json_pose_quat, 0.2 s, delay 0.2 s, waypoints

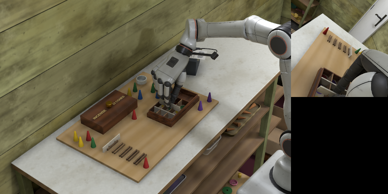R 562 95 62, 4 8 -100, 3 100 9, 0, tips 22 56 177, 24 75 178, 9 64 89, -15 61 80, -31 60 72. Camera -393 1241 1182, 55 -59 -59, -74 -68 -2
{"arm": {"position": [0.562, 0.095, 0.062], "rotation": [0.018, 0.017, 0.999, 0.043], "gripper": 0.000, "thumb": [0.022, 0.056, 0.177], "index": [0.024, 0.075, 0.178], "middle": [0.009, 0.064, 0.089], "ring": [-0.015, 0.061, 0.080], "little": [-0.031, 0.060, 0.072]}}

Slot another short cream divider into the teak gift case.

{"arm": {"position": [0.563, 0.095, 0.048], "thumb": [0.024, 0.071, 0.172], "index": [0.026, 0.060, 0.173], "ring": [-0.014, 0.060, 0.080]}}
